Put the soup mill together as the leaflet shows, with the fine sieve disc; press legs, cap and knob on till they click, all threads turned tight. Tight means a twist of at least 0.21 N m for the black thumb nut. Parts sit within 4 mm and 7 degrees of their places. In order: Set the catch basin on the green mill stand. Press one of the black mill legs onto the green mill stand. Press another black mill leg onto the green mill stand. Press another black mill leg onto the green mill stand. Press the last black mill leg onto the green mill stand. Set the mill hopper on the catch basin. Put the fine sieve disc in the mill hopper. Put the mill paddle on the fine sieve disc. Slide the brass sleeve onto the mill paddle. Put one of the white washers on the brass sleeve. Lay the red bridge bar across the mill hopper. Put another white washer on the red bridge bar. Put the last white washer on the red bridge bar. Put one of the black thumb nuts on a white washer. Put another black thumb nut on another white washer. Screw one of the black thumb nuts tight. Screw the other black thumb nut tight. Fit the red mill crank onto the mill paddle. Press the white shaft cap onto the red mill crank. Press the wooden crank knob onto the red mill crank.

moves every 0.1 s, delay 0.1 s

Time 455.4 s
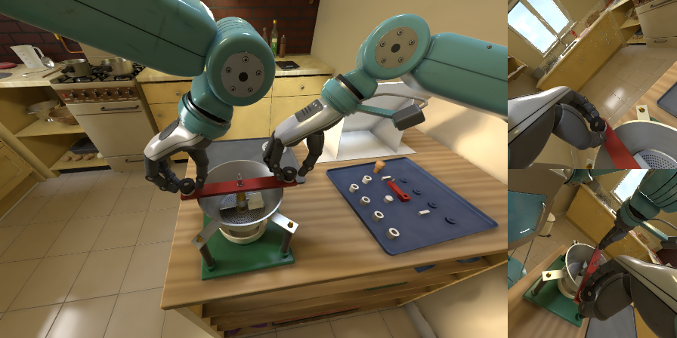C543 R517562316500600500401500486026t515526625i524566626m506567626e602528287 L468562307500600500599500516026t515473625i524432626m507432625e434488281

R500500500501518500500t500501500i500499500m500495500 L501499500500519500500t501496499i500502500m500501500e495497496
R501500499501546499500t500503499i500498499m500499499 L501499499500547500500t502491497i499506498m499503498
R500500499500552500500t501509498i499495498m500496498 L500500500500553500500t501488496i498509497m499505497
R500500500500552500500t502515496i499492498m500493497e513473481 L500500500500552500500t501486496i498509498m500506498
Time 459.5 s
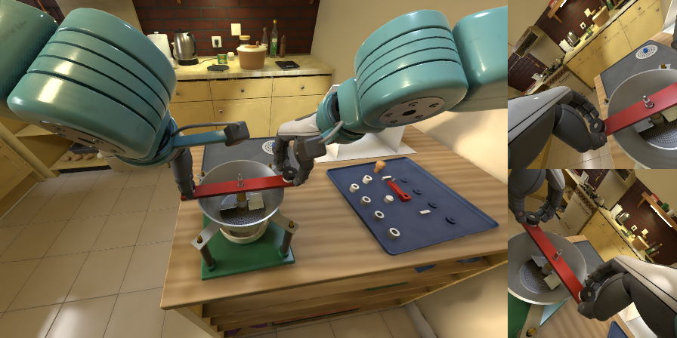C543 R517562315500600500450500586032t515523624i524570626m506570626e600505278 L468561307500600500550500413031t515477624i524430626m507430625e409498283

R499500501499453500500e512542513 L500500500500452500500e543477494
R500501501500451500500e502553522 L500500500500450500500e537485496
R501501501500448500500t500502500i500498500m500497500 L500500501500448500500t500499500i500502500m500502500
R500500501500448500500t500505500i500494500m500494500 L500500500499449500500t500496500i500506500m500505500e525498502
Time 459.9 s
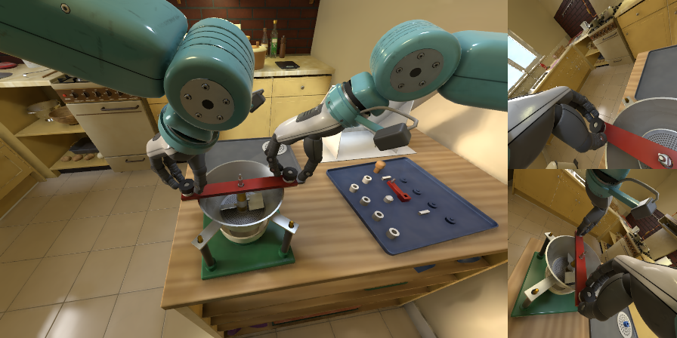C543 R517562316501600500405501533032t515523624i524570626m506570626e606523283 L468562307500600500595500469032t515477624i524430626m507430625e427489282

R499500500500449500500t500505500 L499501499499451500500m500505500e536483485
R500500500500473500500t500505500i500494500m500494500 L500500500500475500500t500496501i500506500m500499500e528481481
R501500500501515500500t500499500i500499500m500494500 L501498500501516500500t500499500i500502500m500501500e498494493
R501501499501544499500t500503499i499496499m500498499 L501499499500545500500t500493498i499505498m499505498
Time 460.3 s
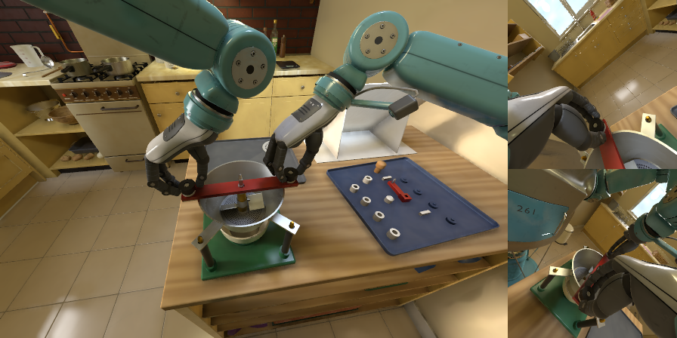C543 R517562316500600499404500470024t515527625i524566626m506565626e598530290 L468562307500600500595500530025t515474624i524435626m507433626e440485278

R501501499500553500500t501510497i499493498m500495497e524477477 L501500499500553500500t500488496i499508497m499508497e470503501
R501500500500553501500t502517495i499491497m499493496 L501500500500552500500t500484495i499509497m499508497e465506502
R500500500501551501500t503518495i499490497m499491496 L500500500500550499500t500486496
R500500499501550500500i498490497e494467490 L500499500500549499500t500485496i499510497m500508497
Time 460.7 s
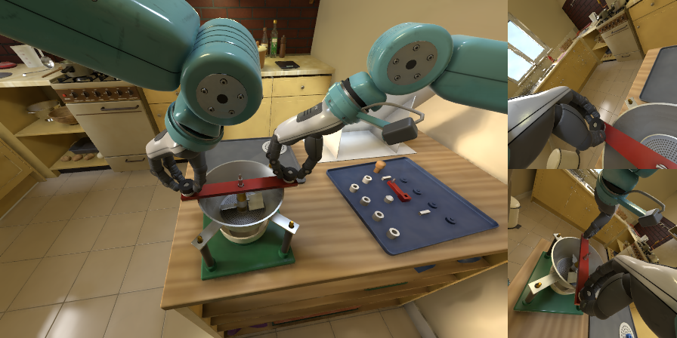C543 R517562316501600499408501538021t514528624i524565626m506564625e606522283 L468562307500600500592500461022t516472624i524435625m506435625e428486279

R500499499501551500500 L500499500500550500500
R499499499500551500500 L500499500500551500500
R499499499501553500500t504517495 L500499499500553500500e446522489
R499499500501555500500 L500499500500555500500
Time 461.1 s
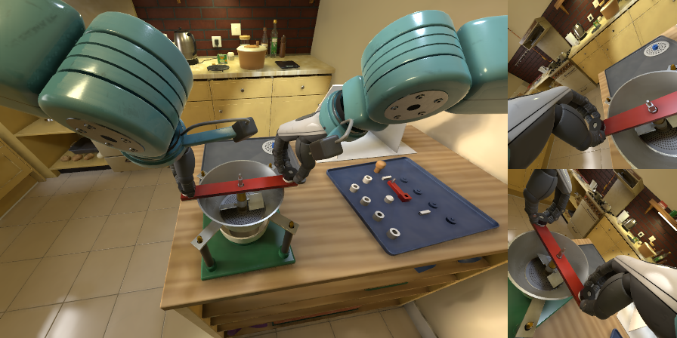C543 R517562315500600499458501591021t513528624i524564626m506563625e600509281 L468562307500600500542500409022t515472624i524436625m506435625e410491276

R499499500501556500500e447473509 L500499500500555500500
R499500500500555500500e444473504 L500500500500554500500
R499499500500552499500 L500499500500552500500
R499499500500550499500e452489503 L500499500500549499500
